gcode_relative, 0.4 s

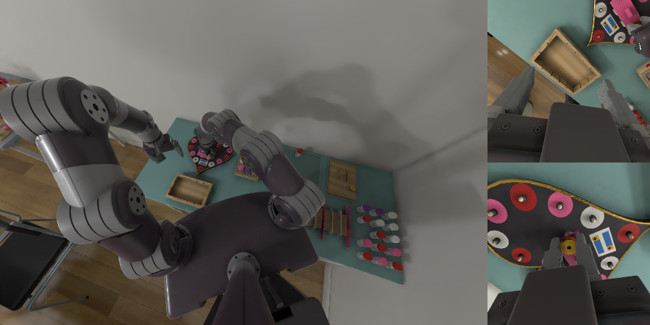R 507 22 54, 0 0 -100, -64 77 0, 22. L 426 190 259, 0 0 -100, 0 -100 0, 94. Base. Head -17 63. Camera 4 -18 880, 43 -14 -89, -30 -95 0

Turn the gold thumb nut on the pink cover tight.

T1 G91 G1 X0.0 Y0.0 Z0.0 A0.0 B0.0 C-0.2 S33.6
